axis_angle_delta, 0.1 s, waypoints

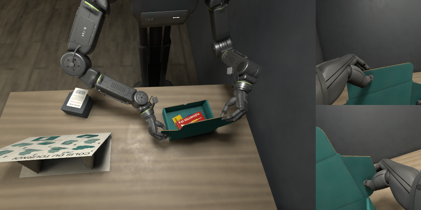R 554 -40 147, 40 81 -43, 91 -41 7, 0, tips 12 36 104, 17 45 105, 4 46 105, -10 46 103, -23 41 92. L 557 160 295, 32 -67 -67, -93 -11 -34, 0, tips 13 -36 102, 18 -47 104, 1 -43 105, -11 -41 102, -23 -43 92. Base. Camera 718 -141 829, -41 11 -90, 16 99 4

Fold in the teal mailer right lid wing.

right position: -0.9 1.0 0.0; rotation: -0.01 0.00 -1.00 14.8; gripper: 0.0; thumb: 0.5 3.0 -1.7; index: 0.0 -1.7 -0.8; middle: 0.0 -0.8 -0.4; ring: 0.1 -0.8 -0.3; little: 0.0 0.1 0.0
left position: 0.0 -0.1 -0.1; rotation: -0.10 0.06 0.99 0.5; thumb: 0.2 -2.3 -1.2; index: -0.1 1.3 -0.6; middle: 0.4 1.2 -0.7; ring: 0.1 0.3 -0.2; little: 0.0 0.0 0.0
base: 0.0 0.0 0.0
